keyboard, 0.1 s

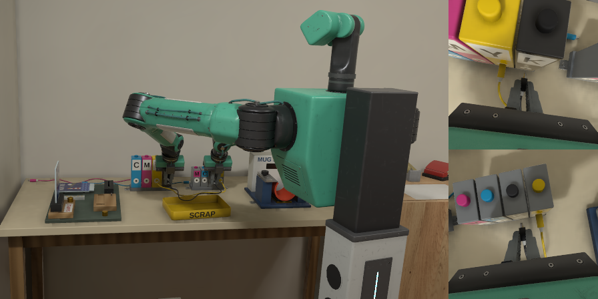R -7 584 1975, -9 91 41, 97 0 23, 10. L -196 583 1931, -8 90 42, 97 -1 23, 10. Base. Camera 637, 1 22 98, 100 -6 0

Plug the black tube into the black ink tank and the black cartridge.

R> w2 x10 L> a1 w2 x10
